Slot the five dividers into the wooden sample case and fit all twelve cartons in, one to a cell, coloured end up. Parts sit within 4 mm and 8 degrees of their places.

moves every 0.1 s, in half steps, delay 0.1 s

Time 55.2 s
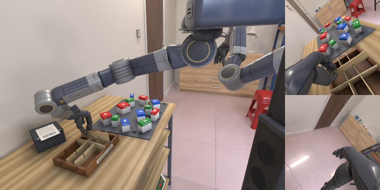C522 R617550493500600500502500600096t515488623i521606624m504606625r487607622l472604602e595550416 L432602403509600503461507408000t515461624i524447625m506447625r490458556l478459551e479536409

L498504500
L500504500502500502500
L502504500503500503500e500496500
L503502497501500506500
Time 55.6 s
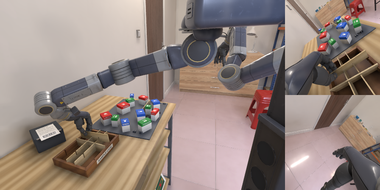C522 R617550493500600500502500600096t515488623i521606624m504606625r487607622l472604602e595550416 L431603403509600504461507408000t515461624i524447625m506447625r490458556l478459551e479536408

L503502495501500506500t500490496r499499500
L505506495503500505500
L507508496503500505500
L506508499
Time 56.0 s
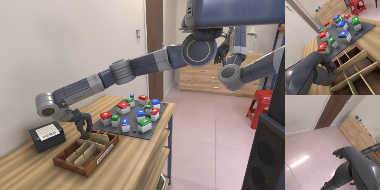C522 R617550493500600500502500600096t515488623i521606624m504606625r487607622l472604602e595550416 L432605403505600505461507408000t515461624i524447625m506447625r490457556l478459551e479536410

L504508499
L502510498
L502510498
L502510498
